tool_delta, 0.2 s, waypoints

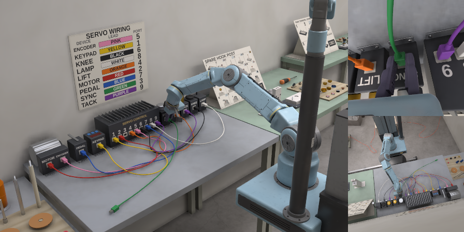R -62 853 1844, -27 91 31, -76 0 -66, 16. Base. Camera 1705, -1 41 91, 100 3 0

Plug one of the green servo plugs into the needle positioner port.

R500500500500500500507 B500500500
